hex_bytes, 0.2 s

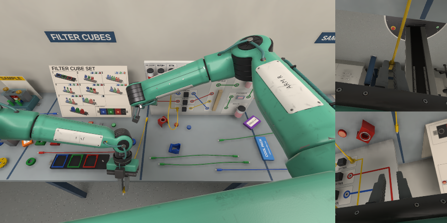R -93 565 516, 7 81 58, -99 1 10, 22. L -173 674 151, -4 82 -57, 100 -1 -8, 10. Base. Camera 761, 0 78 63, 100 0 0

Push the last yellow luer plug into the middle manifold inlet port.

8809129D5800800800CC07F480180D80B7EA81AFF3800800800
